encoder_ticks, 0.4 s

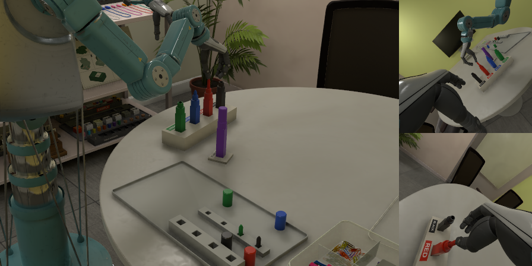R joints 38 19 -29 99 8 -90 39, 559 -201 185, 0 0 -100, 98 -20 0, 20, tips 15 29 124, 22 64 125, 4 65 125. L joints 68 23 -52 56 100 -69 -64, 592 103 234, 4 -26 -97, -17 95 -26, 96, tips 15 12 123, 21 -106 124, 4 -106 125. Torso joints 352. Base. Camera -444 -1375 747, 56 69 -45, 78 -62 2
2483,2261,1723,3173,2144,1022,2495,20,15,29,124,22,64,125,4,65,125,2819,2315,1454,2688,3191,1264,1316,96,15,12,123,21,-106,124,4,-106,125,352,0,0,2048

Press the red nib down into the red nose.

2473,2262,1721,3167,2139,1038,2497,20,15,29,124,22,64,125,4,65,126,2820,2314,1454,2685,3192,1264,1315,96,15,12,123,21,-106,124,4,-106,125,352,0,0,2048
